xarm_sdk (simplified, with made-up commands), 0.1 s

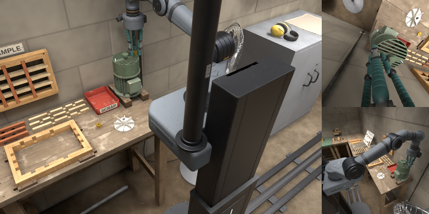R 669 -84 258, 1 -1 -100, -91 41 -1, 32. Base. Camera -424 538 915, 63 -45 -64, -58 -81 1
arm.set_servo_cartesian([668.6, -84.3, 258.2, -179.5, -0.2, -114.4])
arm.set_gripper_position(215)
base.move(0.0, 0.0, 0.0)

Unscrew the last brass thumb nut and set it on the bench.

arm.set_servo_cartesian([668.6, -84.1, 258.4, -179.3, 0.2, -143.7])
arm.set_gripper_position(189)
